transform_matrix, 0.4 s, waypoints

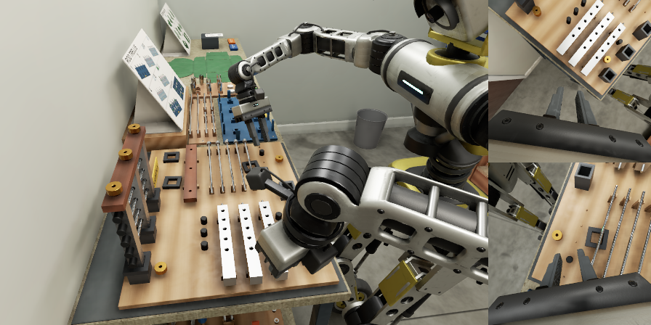R 386 -237 924, -24 42 -87, 86 52 1, 30. L 441 288 1021, 10 -28 -95, -89 -45 4, 24. Base. Camera 538 584 1419, -10 -82 -57, -99 12 -1
right matrix: -0.455 0.857 -0.242 0.386 0.745 0.515 0.424 -0.237 0.488 0.012 -0.873 0.924; gripper: 0.030
left matrix: 0.442 -0.891 0.102 0.441 -0.846 -0.452 -0.283 0.288 0.298 0.039 -0.954 1.021; gripper: 0.024
base: 0.000 0.000 0.000

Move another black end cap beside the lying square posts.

right matrix: -0.436 0.865 -0.247 0.383 0.749 0.501 0.433 -0.242 0.498 0.004 -0.867 0.922
left matrix: 0.443 -0.891 0.101 0.442 -0.846 -0.452 -0.283 0.288 0.298 0.040 -0.954 1.020
